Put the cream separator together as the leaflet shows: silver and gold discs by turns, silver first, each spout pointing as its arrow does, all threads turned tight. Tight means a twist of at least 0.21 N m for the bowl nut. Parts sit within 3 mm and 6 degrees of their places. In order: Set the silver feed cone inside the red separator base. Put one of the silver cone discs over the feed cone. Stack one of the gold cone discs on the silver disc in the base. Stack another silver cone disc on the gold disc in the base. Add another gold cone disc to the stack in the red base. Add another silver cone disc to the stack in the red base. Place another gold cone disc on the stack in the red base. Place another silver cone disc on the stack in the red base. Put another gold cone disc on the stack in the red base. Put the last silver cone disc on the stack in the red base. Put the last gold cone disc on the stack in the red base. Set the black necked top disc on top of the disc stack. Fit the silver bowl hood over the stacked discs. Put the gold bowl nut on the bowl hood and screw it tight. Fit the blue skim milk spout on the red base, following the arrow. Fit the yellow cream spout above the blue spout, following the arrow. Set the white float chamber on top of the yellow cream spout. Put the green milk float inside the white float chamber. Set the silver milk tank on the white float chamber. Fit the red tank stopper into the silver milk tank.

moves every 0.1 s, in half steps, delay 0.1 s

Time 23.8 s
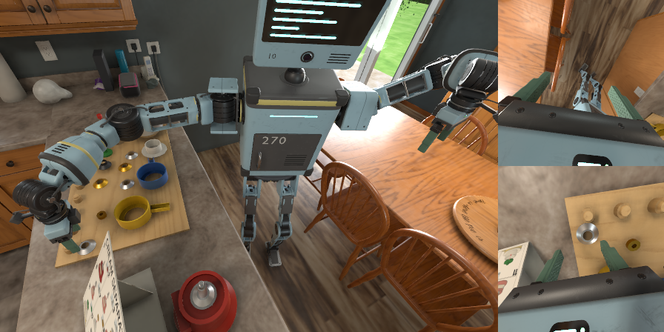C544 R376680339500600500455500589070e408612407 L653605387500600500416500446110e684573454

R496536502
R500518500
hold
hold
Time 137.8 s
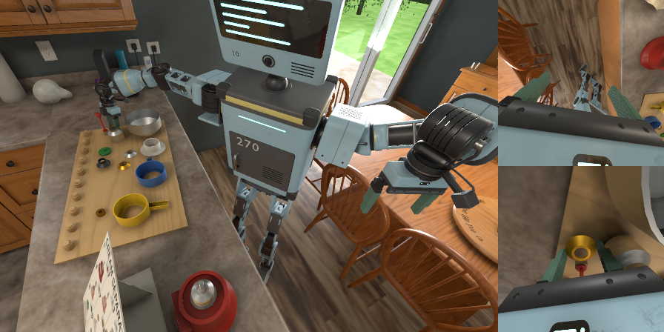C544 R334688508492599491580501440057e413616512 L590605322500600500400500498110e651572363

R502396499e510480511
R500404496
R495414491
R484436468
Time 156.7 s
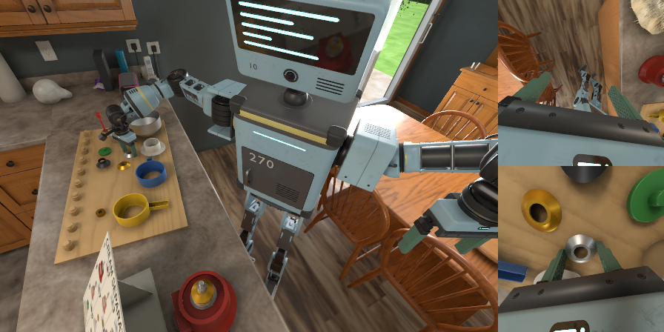C544 R370696463500600500412500548057e433617498 L601605299500600500400500499110e663572340

R513438464500496500500
R522438433500490500500e492496493
R529446404500486500500e479500481
R536456385500484500500e469496471
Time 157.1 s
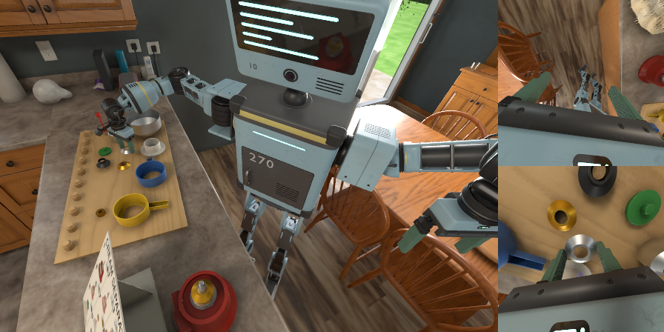C544 R372684455500600500411500545057e433616499 L601605300500600500400500499110e663572340

R540466381500480500500e463494463
R546472380499478498500e459496456
R549472381499476498500e456498449
R552472381500474500500
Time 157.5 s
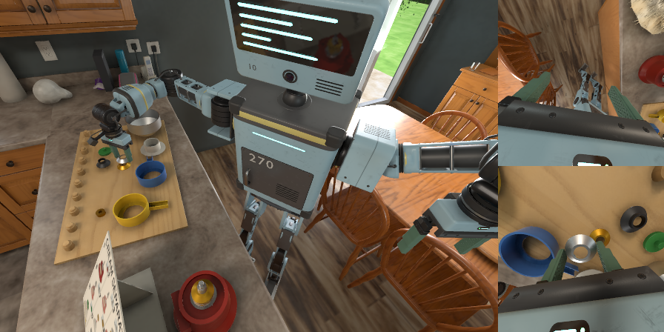C544 R380676430500600500405500532057e425615491 L601605299500600500400500499110e663573339

R553472385500472500500
R558476385499470498500
R561474386499470498500
R563474387500468500500
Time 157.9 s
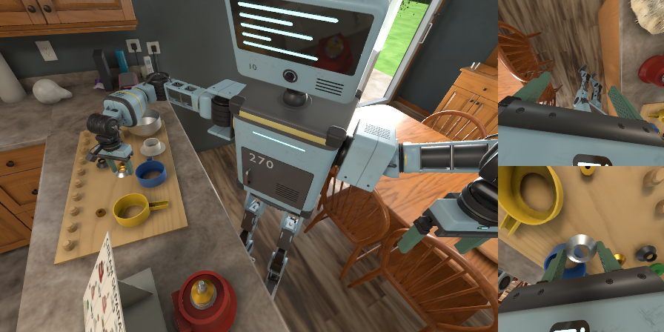C544 R391670404500600500401500511057e415613476 L601605299500600500400500499110e663572339

R565472390500466500500
R569474393500466500500
R570474392500468500500e477480393
R574474395500466500500
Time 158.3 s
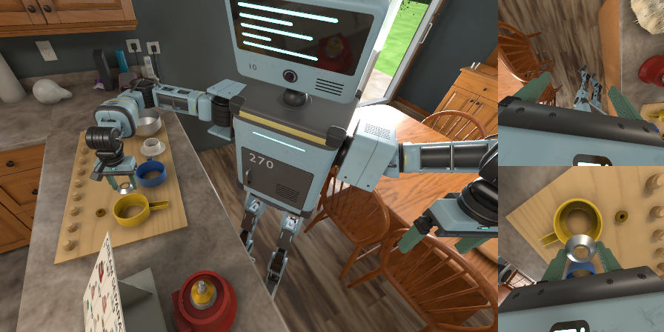C544 R405664379500600500401500486057e407611456 L601605299500600500400500499110e663572340

R575472396500466500500
R579474399500466500500
R582472402497468499500e510478387
R585472403497468499500
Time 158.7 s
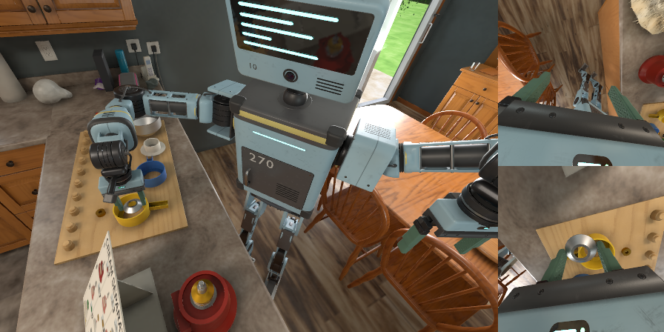C544 R420658356500600501408500461057e404607430 L601605299500600500400500499110e663572340

R586474404500468500500
R588472405500468500500
R591476411500470500500
R595476413498472501500e555480397
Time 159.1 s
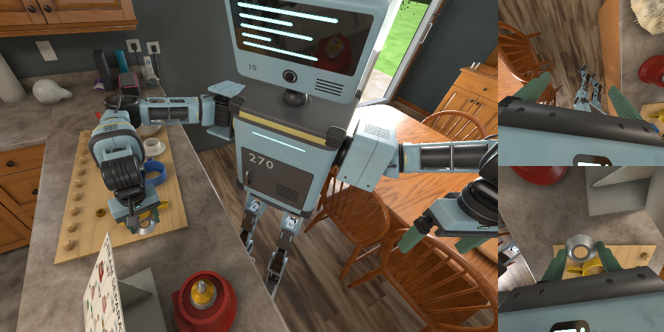C544 R439652335500600500420500440057e410602405 L601605299500600500400500499110e663573340

R595476413498474501500e564478402
R596476415500476500500e575482405
R599478418499478498500e582488411
R599482422497480499500e585490420
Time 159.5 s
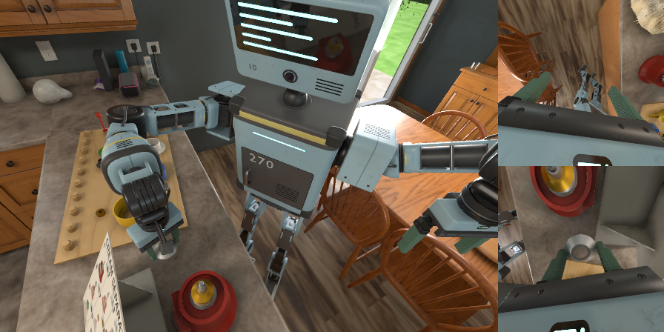C544 R456648318499600500432500427057e424598382 L601605299500600500400500499110e663572340

R595492431498484501500e587494428
R575500446498488501500
R547512465
R523518484499498498500
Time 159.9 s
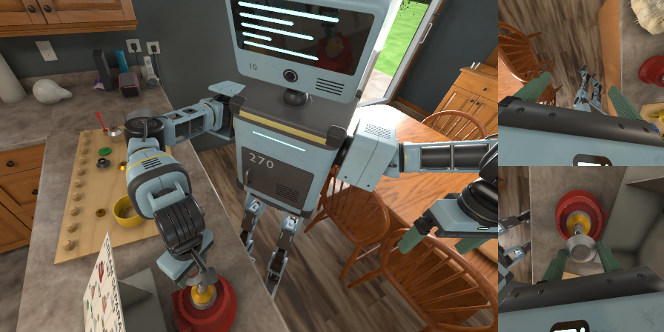C544 R478645300500600500443500418057e442597367 L601605299500600500400500499110e663572340

R508512494
R501504497500498500500
hold
hold
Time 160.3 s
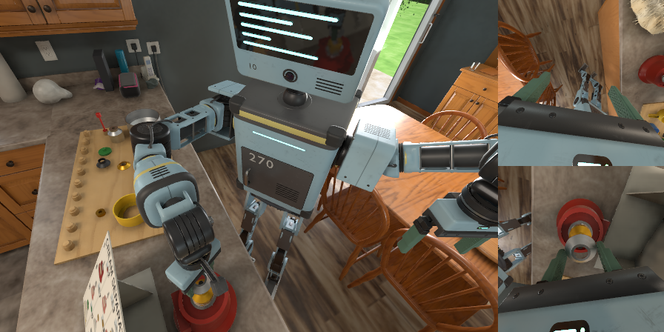C544 R482647297500600500445500417057e445598364 L601605299500600500400500499110e663572340

hold
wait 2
R501510502
R504520503
R501524502
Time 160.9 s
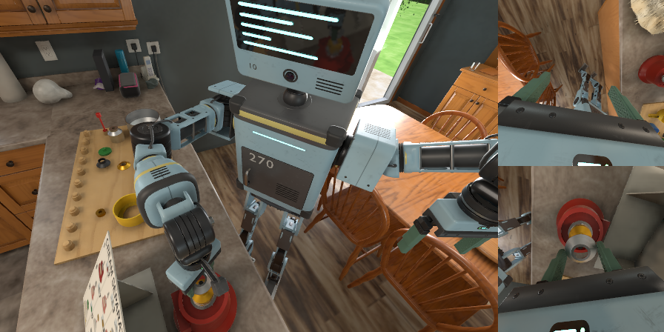C544 R482648298500600500445500417057e445599364 L601605299500600500400500499110e663572340

R500524500
R500530500
R500536500
R500538500
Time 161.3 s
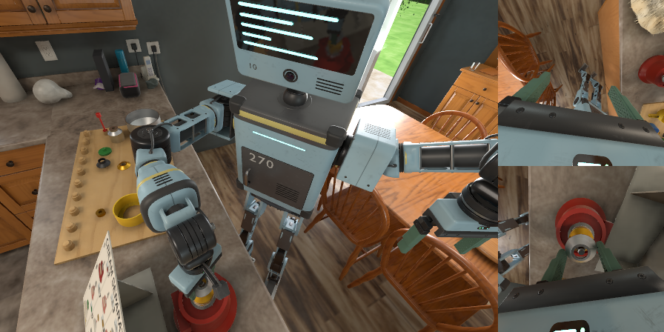C544 R482654298500600500445500417057e444602364 L601605299500600500400500499110e663572340

R500540500
R500534500
R500522500
R500510500
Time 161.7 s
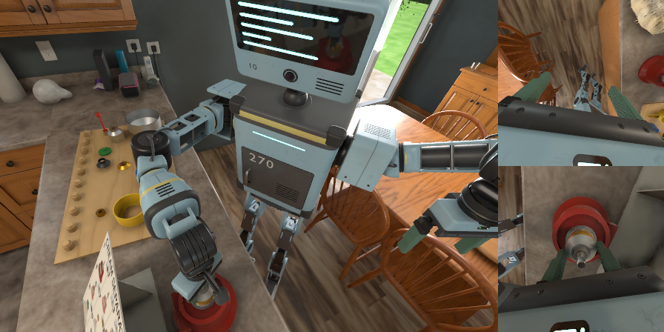C544 R482662298500600500445500417057e444606364 L601605299500600500400500499110e663572340

hold
hold
R500500500500500500511
hold
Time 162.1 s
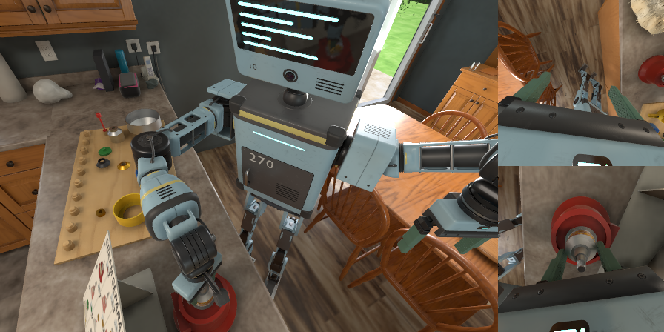C544 R482663298500600500445500417057e444607364 L601605299500600500400500499110e663572340

hold
hold
R500496500
R500480500
R496460502500502500500
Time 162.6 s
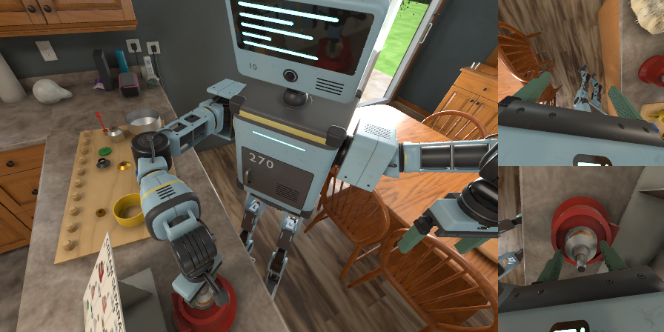C544 R482663298500600500445500417068e444607364 L601605299500600500400500499110e663572340

R482450514500504500500
R462452531500506500500
R433464554500512500500
R411478572500520500500
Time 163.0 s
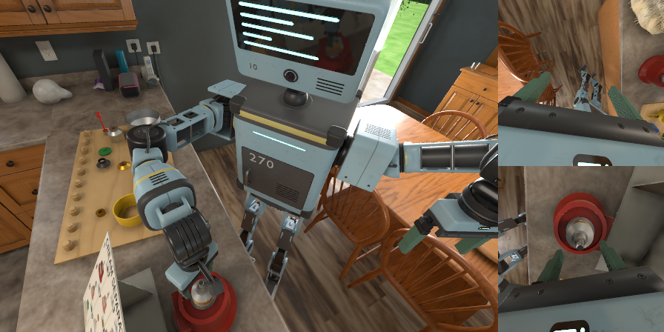C544 R478654301500600500443500418068e440602367 L601605299500600500400500499110e663572340

R401492582502524499500
R400500585502526499500
R403506588502530499500e423500600
R406508589500532500503
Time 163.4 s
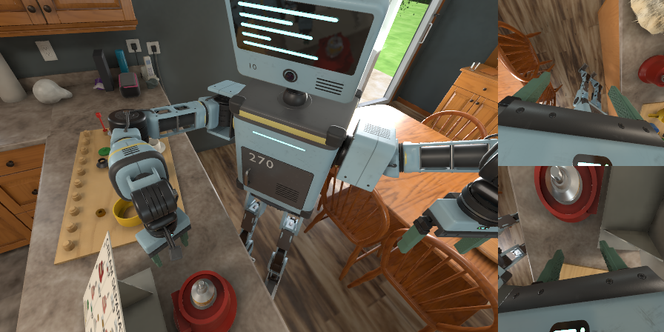C544 R458651318500600500430500429068e421601385 L601605299500600500400500499110e663572340

R406512589500534500500
R405516591502536499500
R409520594502536499500
R412522592500536500503
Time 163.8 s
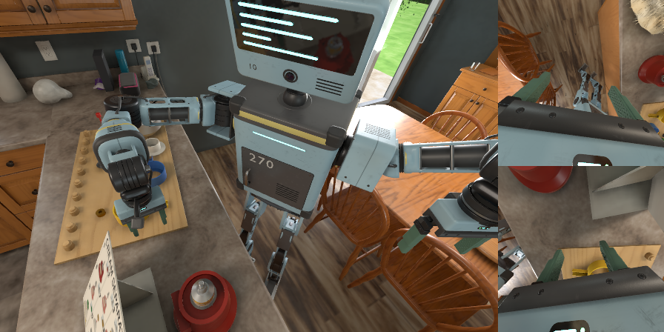C544 R438653339500600499414500449068e409603409 L601605299500600500400500499110e663573340

R415524593500538500503
R414524596502540499500e489512611
R415524597503540501500
R418524598501538502500
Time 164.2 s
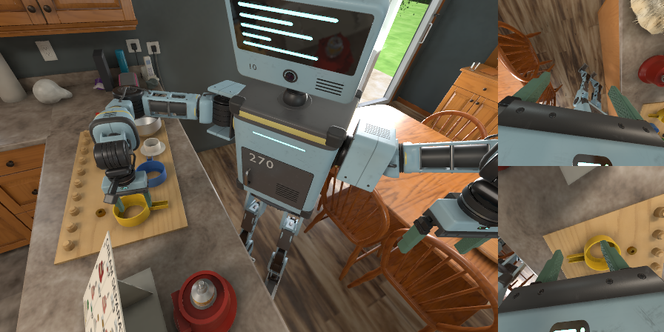C544 R420659360500600499403500476071e404607435 L601605299500600500400500499110e663573339

R421524599500538500500
R421524601500538500500
R422526603500538500500
R424526602502536499500
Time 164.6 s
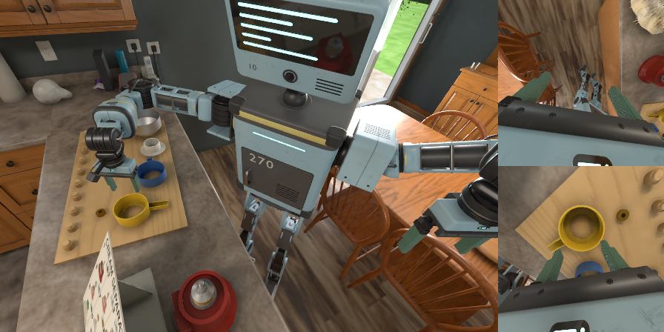C544 R405663379500600499400500502071e407611458 L601605299500600500400500499110e663573339

R425526604502534499500
R426524605501532502500
R430524608501532502500e536508567
R432526609500530500500e537512560
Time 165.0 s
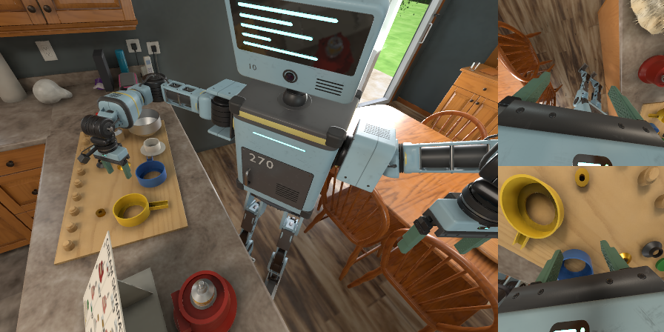C544 R389669402500600500404500528071e415613476 L601605299500600500400500499110e663573339

R434530608500526500500e535510552
R438536606501522502500e531506543
R445540594501518502500e522504529
R457550578500514500500
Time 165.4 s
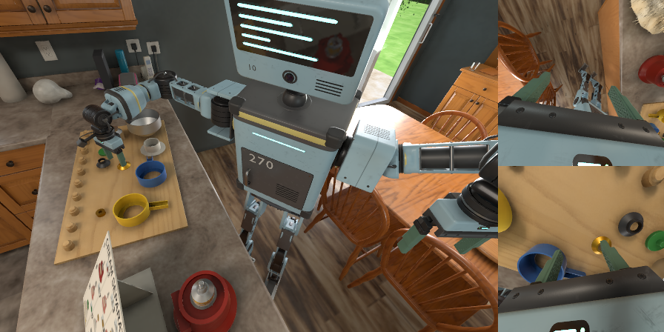C544 R373676429500600500413500550071e422615487 L601605299500600500400500499110e663573340

R475550547
R489538517501502502500
R496524502
R500512500
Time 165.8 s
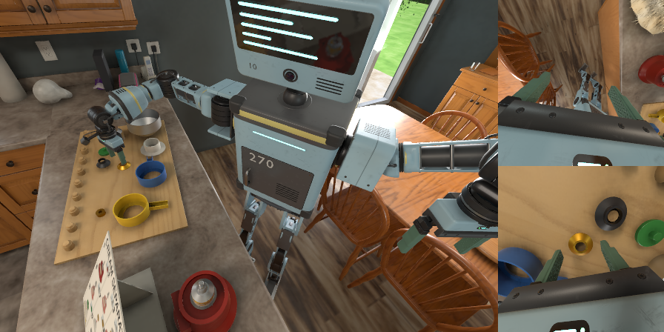C544 R367686440500600500416500555071e424615489 L601605299500600500400500499110e663572340

hold
hold
hold
R507512505
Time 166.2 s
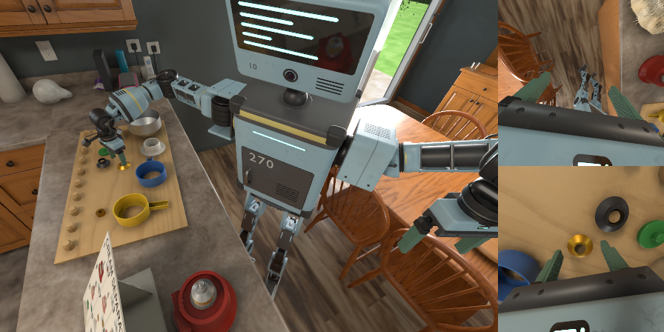C544 R367687440500600500416500555071e424615489 L601605299500600500400500499110e663572340

R514526511
R513534512500502500500
R505536506
R501530502
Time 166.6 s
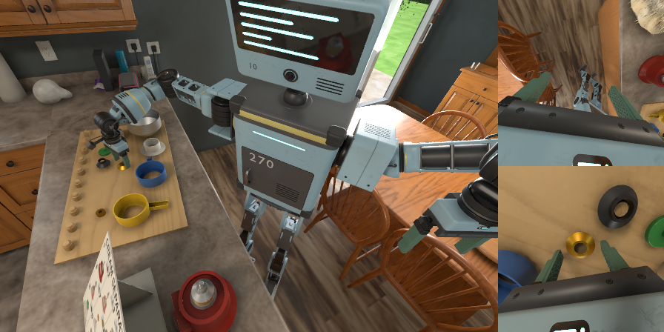C544 R369692442500600500417500556071e425615490 L601605299500600500400500499110e663572340

R500522500
R500512500e499508498
hold
hold
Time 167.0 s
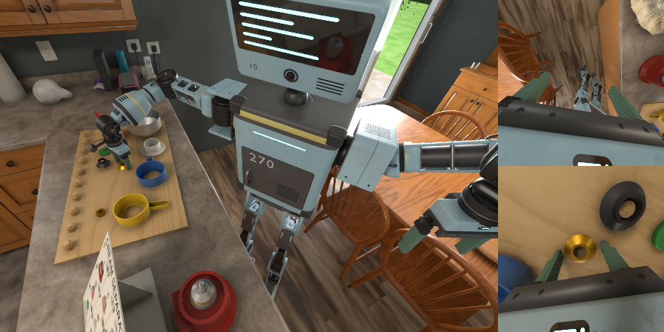C544 R370696442500600500417500556071e424615489 L602605299500600500400500499110e663572340

hold
hold
R500508500500500500481
hold
hold
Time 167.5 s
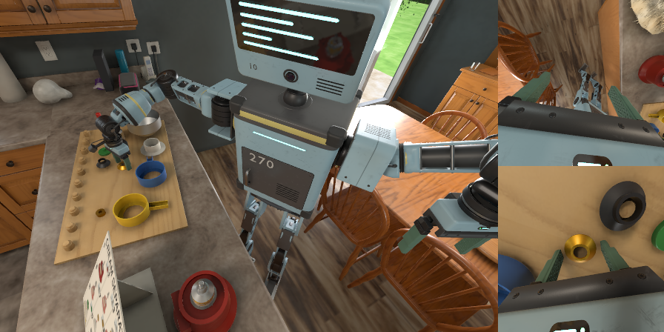C544 R370696442500600500417500556071e424616489 L601605299500600500400500499110e663572340

hold
R500506500
R500488500
R503466496
R512440476500496500500
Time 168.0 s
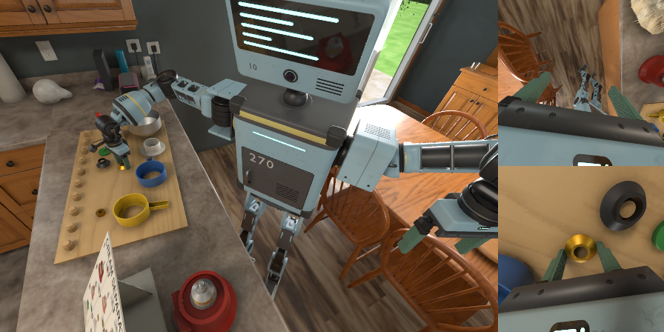C544 R370695442500600500417500556057e424616489 L601605299500600500400500499110e663572340

R525430451500492500500
R539436424500490500500
R550450400500486500500
R556462390499480498500e466502455
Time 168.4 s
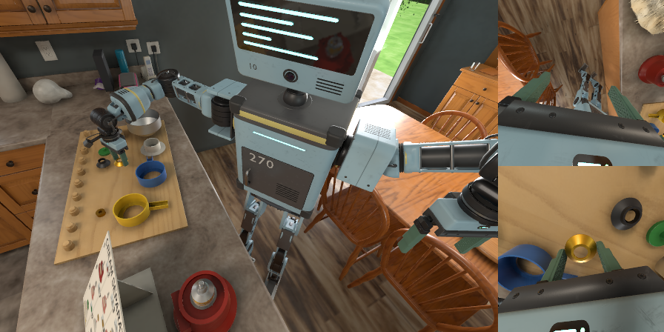C544 R374682432499600500414500552057e424614489 L601605300500600500400500499110e663572340

R560466388499478498500e464502447
R562468389500476500500
R569474393502474499500
R568468391499474498500
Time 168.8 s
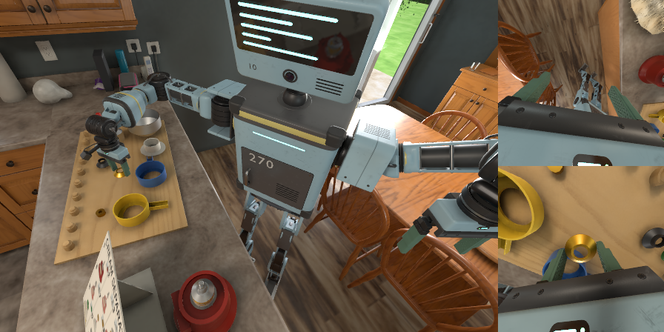C544 R387674408500600500407500537057e416614478 L601605299500600501400500499110e662573339

R569474393499472498500
R571474396500470500500
R573472397500470500500e472482402
R578472397500468500500
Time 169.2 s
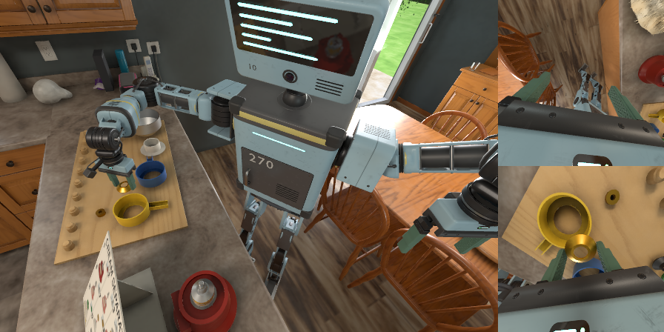C544 R401668385500600500401500517057e408612460 L601605299500600500400500499110e663573339

R577472400500468500500
R579474401499468498500
R580472403497468499500
R583472403500468500500e511476386
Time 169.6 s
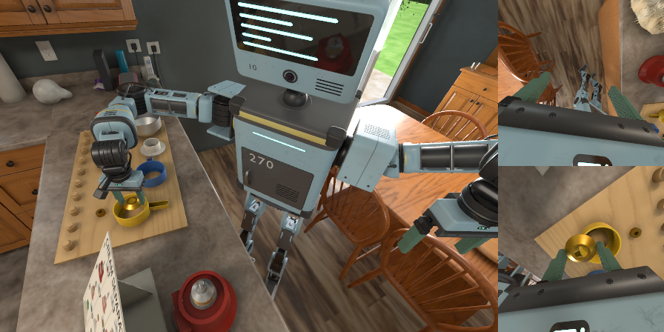C544 R417662362500600500400500493057e404608437 L601605299500600500400500499110e663573339

R584472405500468500500e520474386
R587472406498470501500e528478389
R589476410500470500500e536482390
R589472411500470500500e546480393
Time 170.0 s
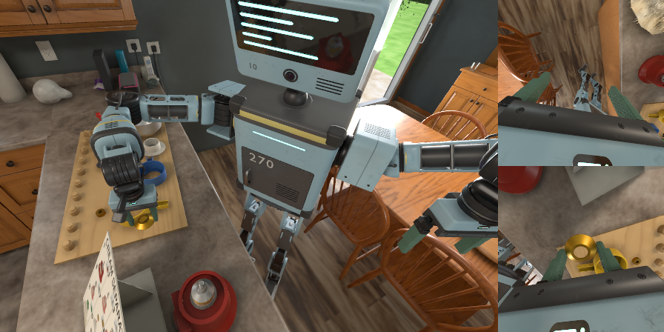C544 R435656341500600500405500469057e408603412 L601605299500600500400500499110e663572340

R592472412499472498500
R593472414497476499500
R595476418498476501500
R595474418498478501500
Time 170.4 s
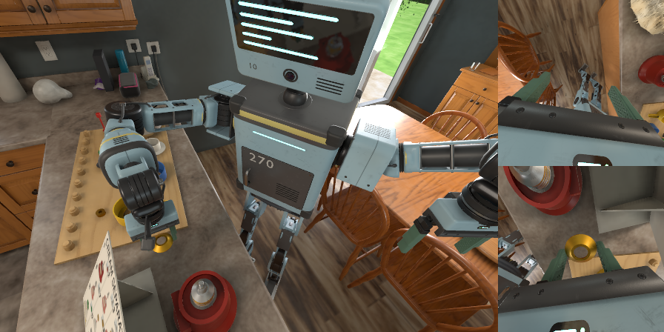C544 R455650321500600500413500450057e419599389 L601605299500600500400500499110e663572340

R596474419500480500500
R588482430500484500500
R575492441498488501500
R548506462498492501500
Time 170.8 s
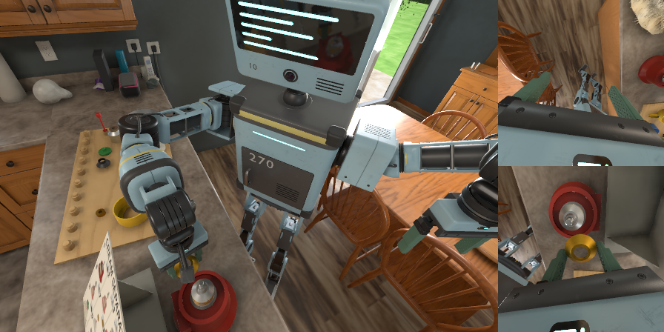C544 R475645304500600501422501437057e438597370 L601605299500600500400500499110e663572340

R524518481
R510516493499498498500
R503508496
hold
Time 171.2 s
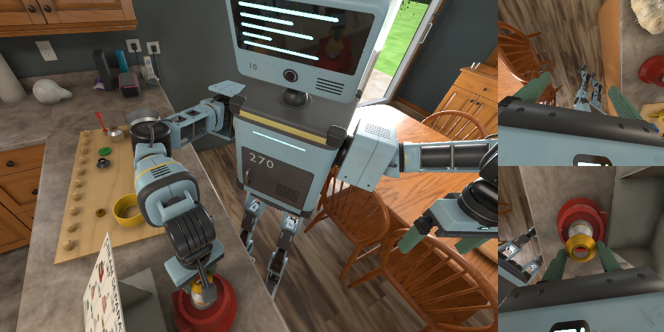C544 R482647298500600500425500434057e445598364 L601605299500600500400500499110e663572340

R500502500
hold
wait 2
R501508502
R501518502
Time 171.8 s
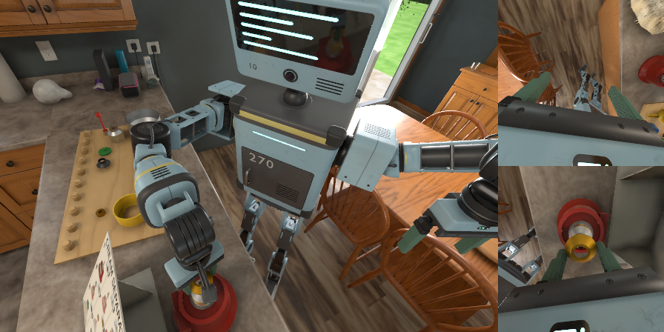C544 R482648298500600500425500434057e445598364 L601605299500600500400500499110e663572340

R501524502
R500524500
R500528500
R500532500
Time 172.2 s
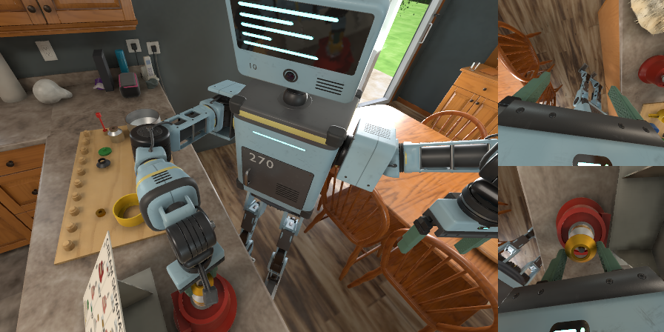C544 R482652298500600500425500434057e444601364 L601605299500600500400500499110e663572340

R500536500
R500538500
R500532500
R500520500
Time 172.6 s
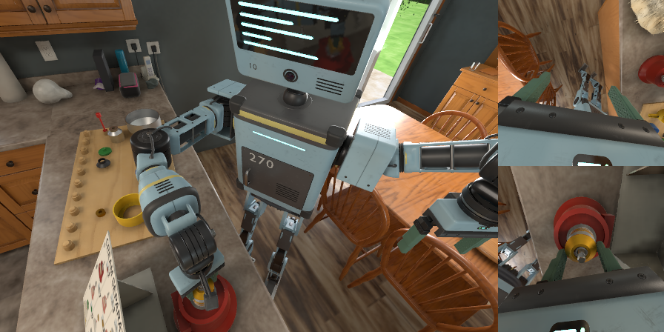C544 R482660298500600500425500434057e444605364 L601605299500600500400500499110e663572340

R500510500
hold
hold
R500500500500500500511
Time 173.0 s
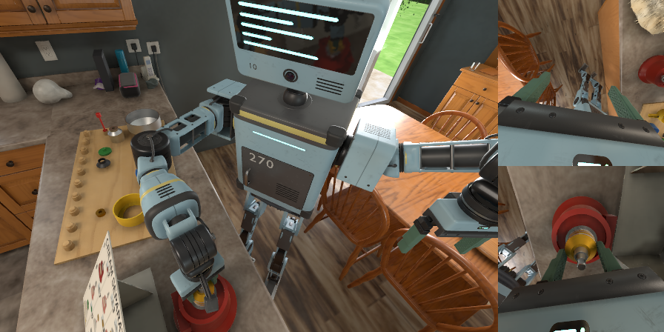C544 R482663298500600500425500434057e444606364 L601605299500600500400500499110e663572340

hold
hold
hold
R500496500
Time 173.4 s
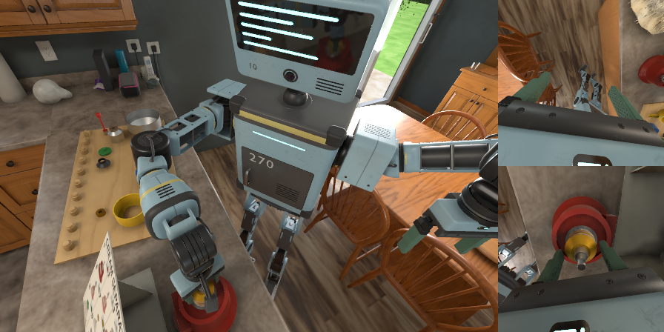C544 R482663298500600500425500434068e444606364 L601605299500600500400500499110e663572340

R500480500
R500458500
R496442505
R487436514500504500500e487460514
